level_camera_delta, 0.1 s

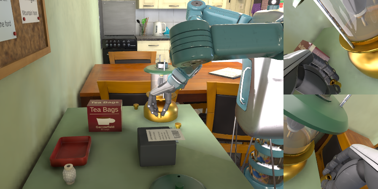R 184 323 1075, 0 100 0, -76 0 65, 7, tips 15 35 123, 24 57 125, 7 58 125. L 71 367 857, 0 100 0, 94 0 -33, 7, tips 15 -36 124, 24 -58 126, 6 -57 125. Base. Camera 441, 0 32 95, 100 0 0

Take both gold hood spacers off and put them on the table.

R512556493500530500493t501508497i499496499m500496498 L500542496500500500493t501492497i499505498m500504498
